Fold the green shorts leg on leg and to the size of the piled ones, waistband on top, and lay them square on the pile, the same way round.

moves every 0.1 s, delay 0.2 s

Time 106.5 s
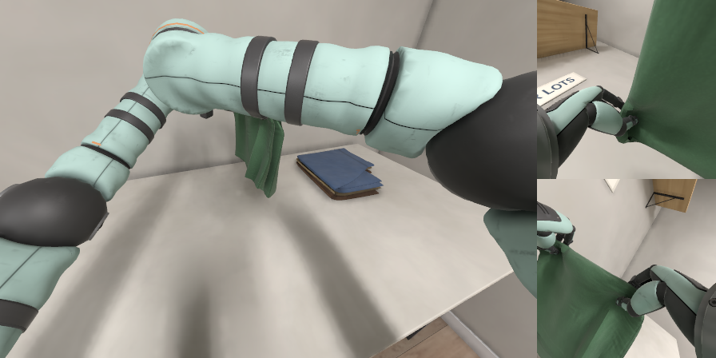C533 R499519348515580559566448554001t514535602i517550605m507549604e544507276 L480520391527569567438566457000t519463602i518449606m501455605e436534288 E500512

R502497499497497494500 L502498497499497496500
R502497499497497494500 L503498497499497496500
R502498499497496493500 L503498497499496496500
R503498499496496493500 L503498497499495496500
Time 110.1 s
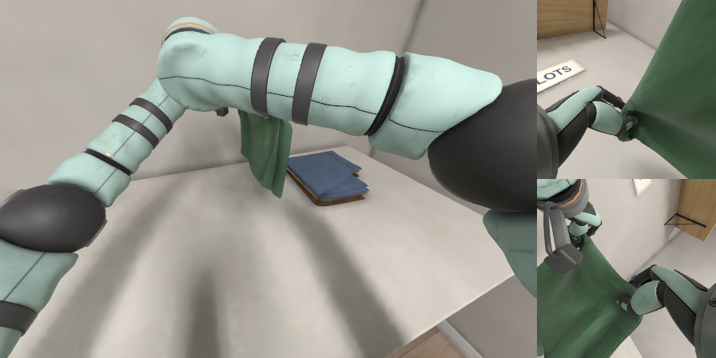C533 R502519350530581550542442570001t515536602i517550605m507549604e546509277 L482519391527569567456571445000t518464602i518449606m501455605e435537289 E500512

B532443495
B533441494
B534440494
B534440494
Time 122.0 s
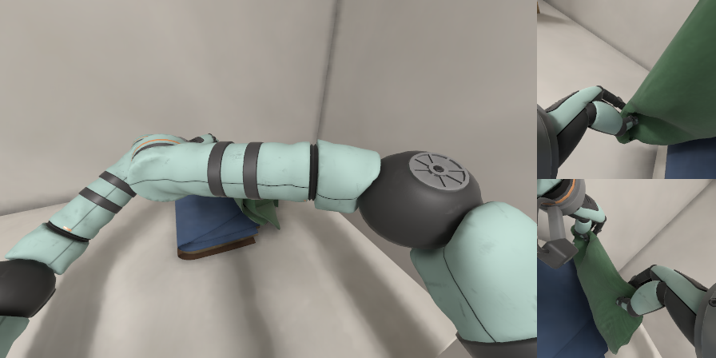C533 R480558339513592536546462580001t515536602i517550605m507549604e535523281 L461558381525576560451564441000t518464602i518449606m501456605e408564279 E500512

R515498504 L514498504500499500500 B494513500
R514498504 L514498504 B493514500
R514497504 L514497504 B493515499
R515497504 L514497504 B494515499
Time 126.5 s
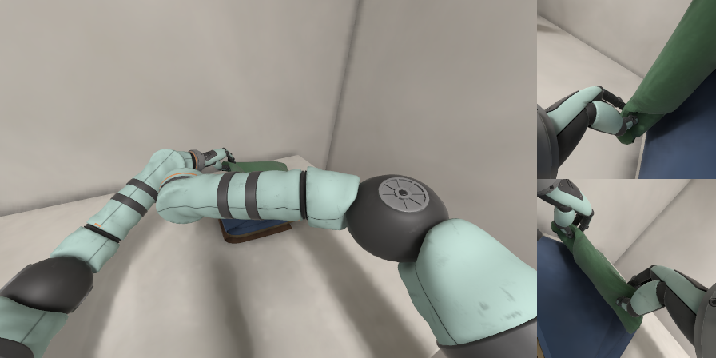C533 R487571343522589539559456568001t515535602i517550605m507549604e533531282 L468571385530578555437560450000t519463602i518449606m501456605e418568283 E500512

R493504495501502500500 L493503495500502501500
R494503495501502500500 L494503495499502501500
R496502495501502500500 L495502495499502501500t500466477
R498500496e495510499
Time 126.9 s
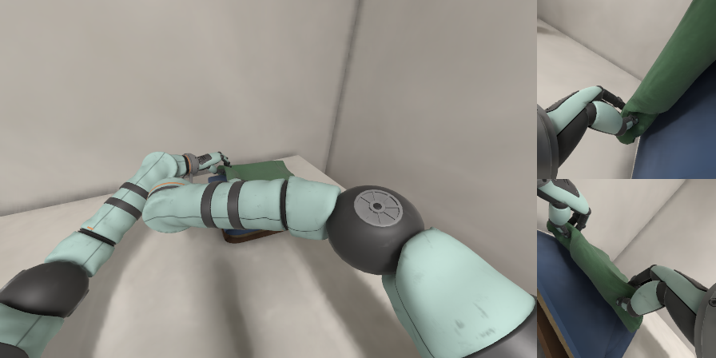C533 R484574341524589540561454565001t514535602i517550605m507549604e528533281 L465574384532579553434558453000t519463602i518449606m501456605e416569282 E500512

hold
L501498498
hold
hold
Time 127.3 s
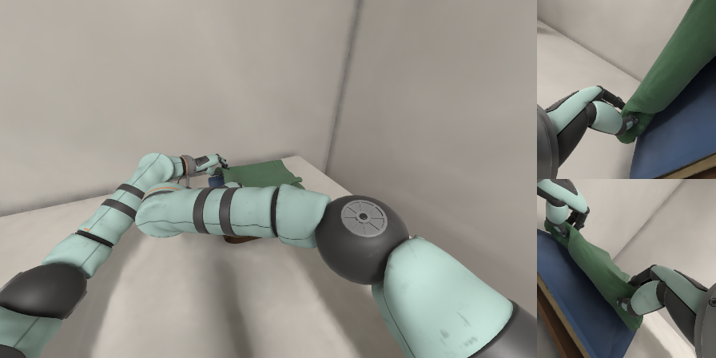C532 R482575341525588540562454563001t514535602i517550605m507549604e526536280 L463575383532579552433558454000t519463602i518449606m501456605e416570282 E500512

R501498498
Le497492502
Le492484502
Le492482502
Le495482502
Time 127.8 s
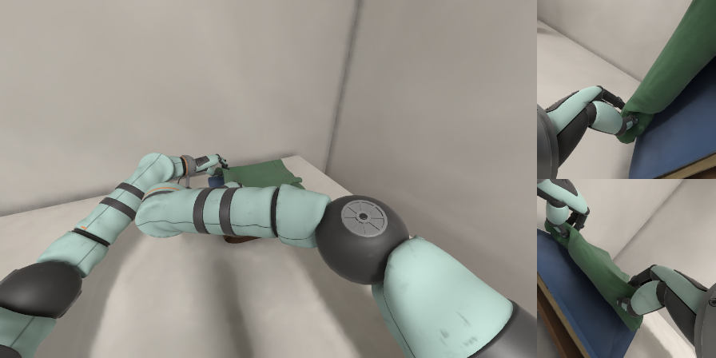C533 R482575340525588540562454563001t514535602i517550605m507549604e526535280 L463575383532579552433557453000t519463603i518449606m501456605e414568281 E500512

Le497483502
Le499483502
hold
L500497498
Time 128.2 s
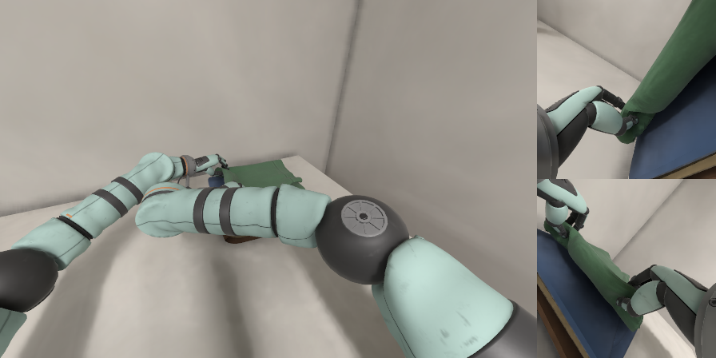C532 R482575341524588540562454563001t514535602i517550605m507549604e526536280 L463575383532579552433558453000t519463603i518449606m501456605e410560281 E500512

hold
hold
hold
Re501514503
Re503527505
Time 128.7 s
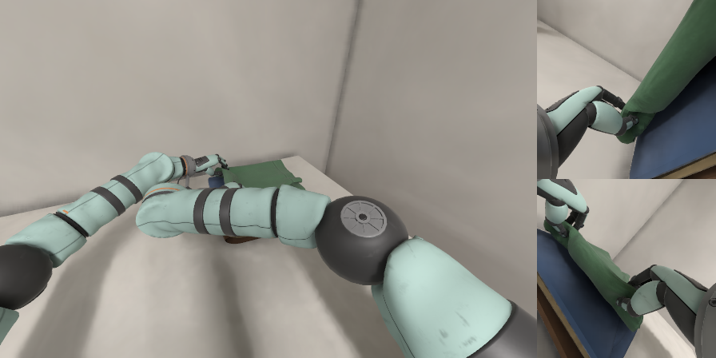C532 R482575341524588540562454563001t514535602i517550605m507549604e526536280 L463575383532579552433558453000t519463603i518449606m501456605e409558281 E500512

Re503532504
Re500532501
Re498531499
R501499497501500499500e497523498 L500498497
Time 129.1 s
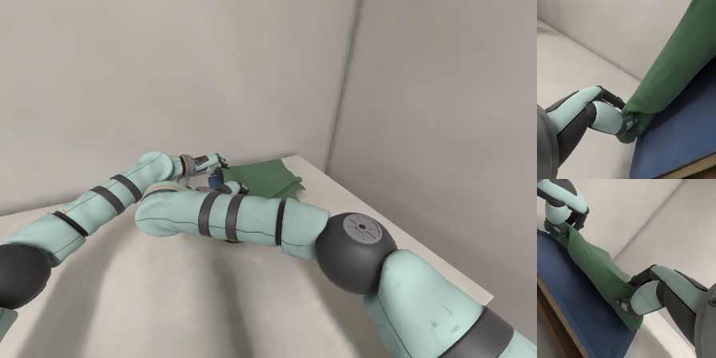C533 R482575341524588540562454564001t514535602i517550605m507549604e527544281 L463575383532579551433557453000t519463603i518449606m501456605e409557281 E500512

R499500496503500498500e497510497 L499499497501501499500
R498500495504499498500e497502498 L498500497502502498500
R498500494504499497500e497501498 L497500496502502497500
R497501494504499497500 L496501496502502497500
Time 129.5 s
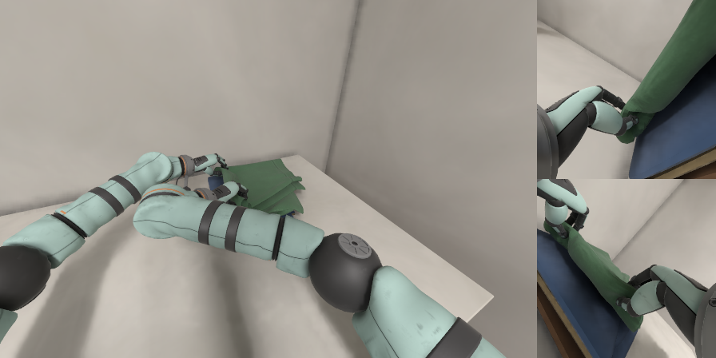C533 R481575340526587542561452562001t514535602i517550605m507549604e526553281 L462575382534579552433559455000t519463603i518449606m501456605e409558281 E500512

R497501494505499496500 L495501496502502497500
R497501494506499496500 L495501496502502496500
R496502494505499496500 L496500496503502496500
R496502494505498496500 L496501496503502497500
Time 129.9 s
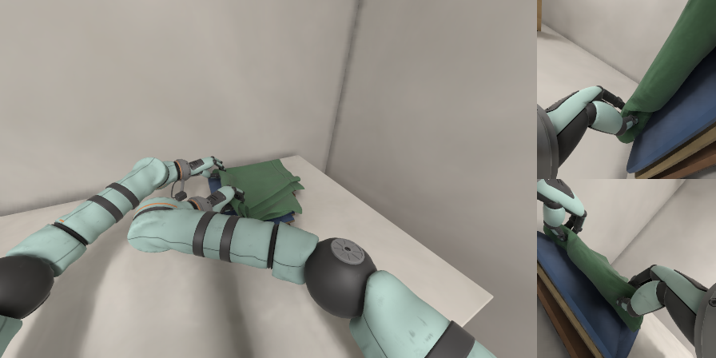C533 R480576340529583547558445560001t514535602i517550605m507549604e524554280 L461576382539576553434563458000t519463602i518449606m501456605e408562280 E500512

R496501494505498496500e495499497 L495501496503502497500
R497501494505499496500e494498497 L495501496503502496500
R497500495505499497500 L496501496502502496500
R497500495504499497500 L497501496502502497500
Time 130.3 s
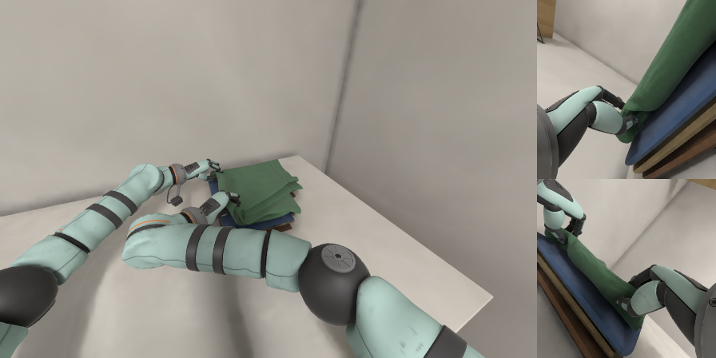C532 R477578338534576555552436557001t515535602i517550605m507549604e522555278 L458578381545570555437569464000t520463602i518449606m501456605e408567279 E500512

R498500495504499497500 L497500497502502498500i498533482
L498500497e509507503
R501499496 Le508505503
L501498498500500500500m503512493
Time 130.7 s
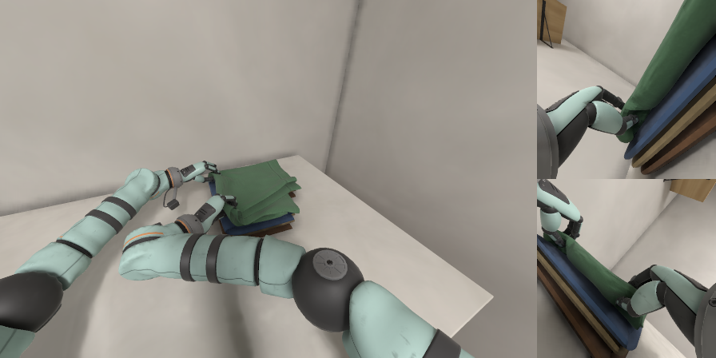C533 R476578338537571560548430553001t515535602i517550605m507549604e520556277 L457579380550567555439572468000t520463602i517449606m501457604e409570278 E500512

hold
hold
Lt499466477
R501498498501500500500 L501498498500500500500m500513492
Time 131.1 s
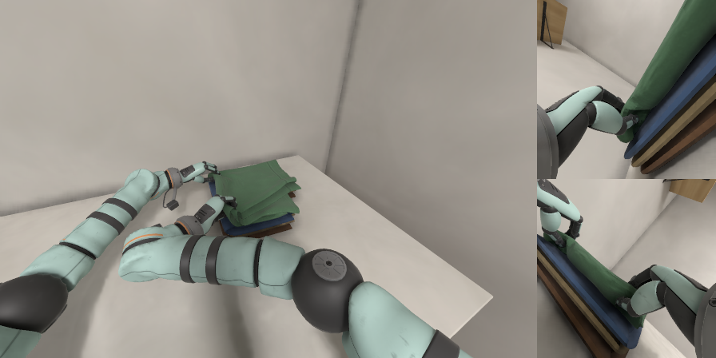C532 R476579338537571560548430553001t515535602i517550605m507549604e520556277 L456579380550567555439572468000t521463602i517449607m504456605e410572278 E500512

R502497498t503528484i499477488m497489495 Lt498471482i498529485m499511494
R503497498500500500500t502524488i499480491m498491497 L502497499t495485494i499519493m499505497
R503497499t501520491i499483493m498492497 L503496499t492505501i500504498m499495500
R503496499t500509497i500490497m500497499e500494501 L503496499t491505502i500504499m498496500
